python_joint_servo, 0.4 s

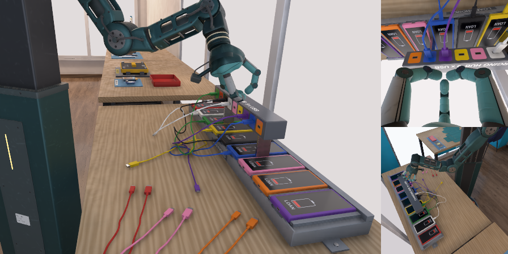R joints 86 29 87 -27 -92 -78, 96 -559 208, 25 -50 -83, 96 -1 29, 10, tips 0 -14 136, 11 6 135, -12 7 135. Torso joints 808. Base. Camera -693 -624 412, 90 25 -36, 28 -96 4
arm.servo_j([1.509, 0.502, 1.512, -0.467, -1.611, -1.359])
arm.gripper.move(0.010)
arm.move_thumb(0.000, -0.014, 0.136)
arm.move_index(0.011, 0.006, 0.135)
arm.move_middle(-0.012, 0.007, 0.135)
torso.move(0.808)
base.move(0.000, 0.000, 0.000)

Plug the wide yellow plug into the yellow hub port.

arm.servo_j([1.509, 0.494, 1.503, -0.467, -1.597, -1.351])
arm.gripper.move(0.015)
arm.move_thumb(0.000, -0.016, 0.137)
arm.move_index(0.013, 0.008, 0.137)
arm.move_middle(-0.013, 0.008, 0.137)
torso.move(0.823)
